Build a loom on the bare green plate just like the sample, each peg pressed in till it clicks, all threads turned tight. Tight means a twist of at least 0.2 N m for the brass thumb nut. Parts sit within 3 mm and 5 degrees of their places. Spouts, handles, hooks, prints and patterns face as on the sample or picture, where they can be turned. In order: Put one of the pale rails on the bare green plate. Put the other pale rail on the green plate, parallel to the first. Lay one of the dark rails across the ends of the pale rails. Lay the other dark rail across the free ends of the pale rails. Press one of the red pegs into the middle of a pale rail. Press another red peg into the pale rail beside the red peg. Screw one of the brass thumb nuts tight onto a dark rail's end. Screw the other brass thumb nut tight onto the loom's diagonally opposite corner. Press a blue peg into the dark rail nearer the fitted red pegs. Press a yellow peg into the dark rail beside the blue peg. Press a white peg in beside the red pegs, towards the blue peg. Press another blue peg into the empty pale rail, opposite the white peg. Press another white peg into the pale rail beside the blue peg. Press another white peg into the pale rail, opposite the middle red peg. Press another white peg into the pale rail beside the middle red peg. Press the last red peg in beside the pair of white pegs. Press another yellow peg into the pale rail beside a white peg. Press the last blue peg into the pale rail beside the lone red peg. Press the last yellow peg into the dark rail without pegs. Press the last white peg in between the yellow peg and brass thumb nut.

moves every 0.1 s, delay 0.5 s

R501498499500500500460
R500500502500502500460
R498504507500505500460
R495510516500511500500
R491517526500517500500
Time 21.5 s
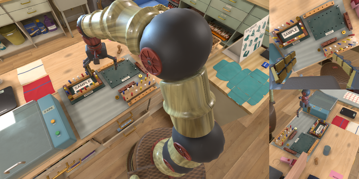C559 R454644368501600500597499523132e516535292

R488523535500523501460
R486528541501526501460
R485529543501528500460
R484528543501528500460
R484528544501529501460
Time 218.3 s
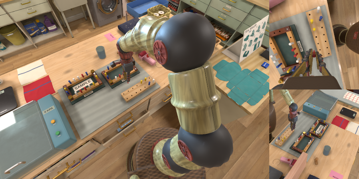C559 R486674382500600499537499407011e522543305

R481498554
R482499552
R483502548
R488512536
R493522522
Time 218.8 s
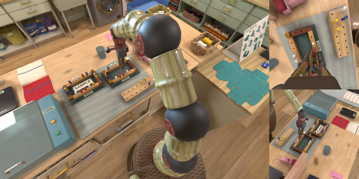C559 R475674409500600499537499407011e514555324

R498524508
R500517501
R501508498
R501502498
hold
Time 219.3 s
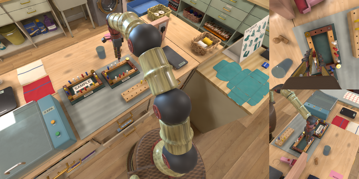C560 R468679430500600499537499407011e508572339

hold
R501504499
R502508499
R502507499
hold
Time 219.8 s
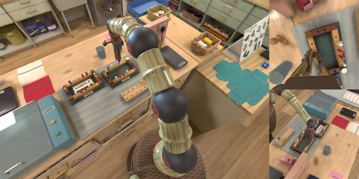C559 R468684431500600500537500407011e507574341

hold
hold
hold
R501505499
R501511499
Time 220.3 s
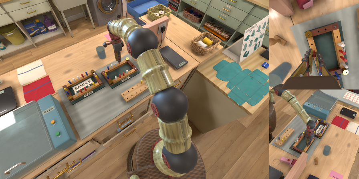C559 R468687431500600500537500407011e507575341

R501516498
R502514498
R503515497
R503516496
R503517496
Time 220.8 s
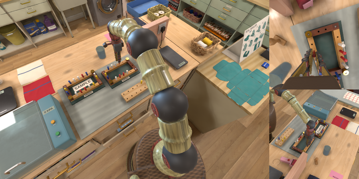C559 R468689431500600500537500407011e506576342

hold
hold
R502512497
R502508498499500499515
R502505499
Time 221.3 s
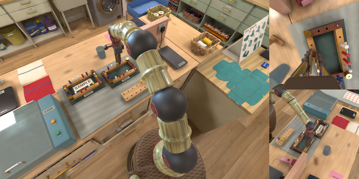C559 R467692432499600501537501407011e505578345

R502503499500500500500
R502502499
hold
hold
hold
